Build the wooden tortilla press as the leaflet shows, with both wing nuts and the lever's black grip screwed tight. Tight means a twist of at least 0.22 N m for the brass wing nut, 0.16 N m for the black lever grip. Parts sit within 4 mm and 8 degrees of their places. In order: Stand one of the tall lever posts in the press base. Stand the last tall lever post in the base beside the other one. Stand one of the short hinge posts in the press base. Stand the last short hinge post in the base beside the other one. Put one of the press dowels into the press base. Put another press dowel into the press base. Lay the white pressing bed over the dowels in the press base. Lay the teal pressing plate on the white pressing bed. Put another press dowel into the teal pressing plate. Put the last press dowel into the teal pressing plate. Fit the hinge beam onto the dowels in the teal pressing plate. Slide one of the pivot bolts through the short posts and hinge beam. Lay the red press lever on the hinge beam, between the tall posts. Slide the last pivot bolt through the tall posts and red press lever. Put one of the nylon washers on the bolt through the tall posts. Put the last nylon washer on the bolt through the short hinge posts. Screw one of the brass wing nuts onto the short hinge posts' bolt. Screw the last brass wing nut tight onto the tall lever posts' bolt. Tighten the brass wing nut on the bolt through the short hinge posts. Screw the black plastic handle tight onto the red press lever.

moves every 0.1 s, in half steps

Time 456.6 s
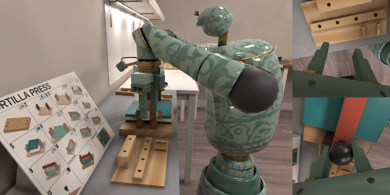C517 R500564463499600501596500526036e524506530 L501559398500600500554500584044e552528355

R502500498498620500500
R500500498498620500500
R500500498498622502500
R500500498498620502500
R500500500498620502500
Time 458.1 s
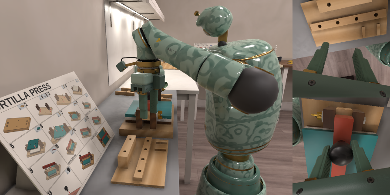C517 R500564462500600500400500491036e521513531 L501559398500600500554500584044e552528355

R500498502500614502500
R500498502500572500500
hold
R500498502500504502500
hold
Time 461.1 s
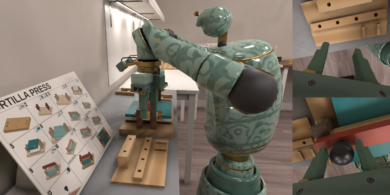C517 R500564462499600500516500599050e524506530 L501559398500600500554500584044e552529355

R500498502500428500460
R500498500502474500460
R500498500502496500490
R500498500500500500490
R500498500500502502490
hold
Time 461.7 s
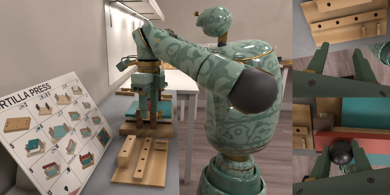C517 R500564462500600500484500599036e524505530 L501559398500600500554500584044e552529355

R500498500500500500500
hold
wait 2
R500498500500526500500
R500498500500552500500
R500498500500564502500
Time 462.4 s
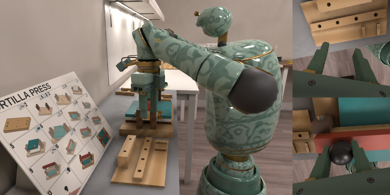C517 R500564462500600500503500600036e524506530 L501559398500600500554500584044e552529355

R500498500500566502500e498504502
R500498500500564500500
R500498500500564500500
R500498500500564500500
R500498500498564500500
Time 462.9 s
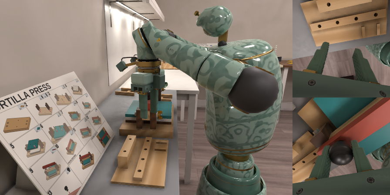C517 R500564462500600501558500581036e524506530 L501559398500600500554500584044e552528355

R500498500498564502500
R500498500500564502500
R500498500500564500500
R500498500498564500500
R500498500498564502500
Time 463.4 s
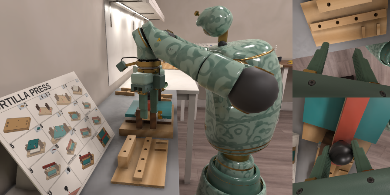C517 R500564462500600501594500535036e524507530 L501559398500600500554500584044e552528355

R500498500498564502500
R500498500498564502500
R500498500500564502500
R500498500500564502500
R500498500498562502500e497506504
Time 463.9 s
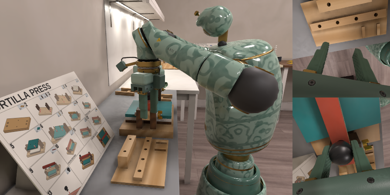C517 R500564462500600501597500477036e524507530 L501559398500600500554500584044e552528355

R500498500498564502500
R500498500500564502500
R500498500500564502500
R500498500500564502500
R500498500500564502500
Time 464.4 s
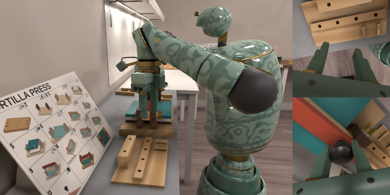C517 R500564462500600500568500427036e523508531 L501559398500600500554500584044e552529355

R500498500500564502500
R500498500500564502500
R500498500500564502500
R500498500500564502500
R500498500500564500500
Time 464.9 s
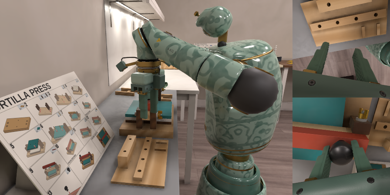C517 R500564462500600500515500401036e523509531 L501559398500600500554500584044e552529355

R500498500500564500500e496508500
R500498500500564500500
R500498500500564500500
R500498500500564500500
R500498500500564500500
